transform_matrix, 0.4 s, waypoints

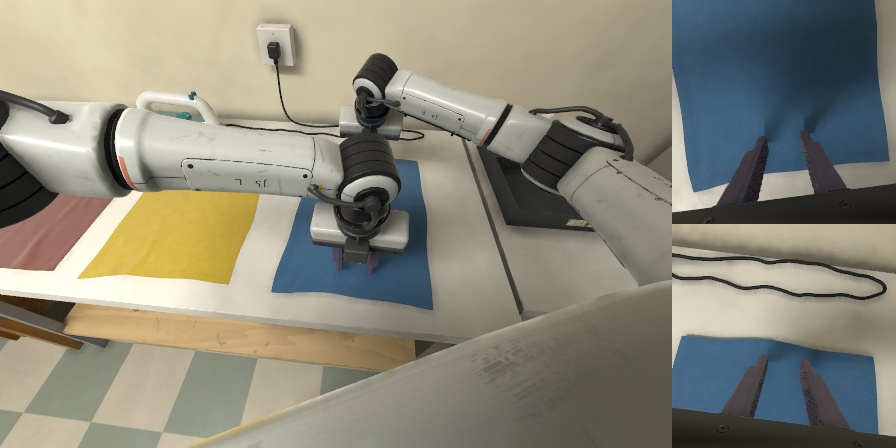R 654 -270 38, 38 -18 -91, -44 -90 0, 44. L 356 -127 35, 12 -6 -99, -43 -90 0, 44. Base. Head -17 52. Camera 141 -22 466, 58 -18 -79, -30 -95 0
right matrix: 0.817 -0.435 0.379 0.654 -0.394 -0.900 -0.185 -0.270 0.421 0.002 -0.907 0.038; gripper: 0.044
left matrix: 0.894 -0.430 0.124 0.356 -0.426 -0.903 -0.058 -0.127 0.137 -0.001 -0.991 0.035; gripper: 0.044
base: 0.000 0.000 0.000
head: -0.305 0.912

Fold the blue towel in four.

right matrix: 0.822 -0.422 0.382 0.657 -0.383 -0.907 -0.178 -0.266 0.422 0.000 -0.907 0.020
left matrix: 0.898 -0.422 0.124 0.355 -0.418 -0.906 -0.057 -0.126 0.137 -0.001 -0.991 0.017
head: -0.307 0.911
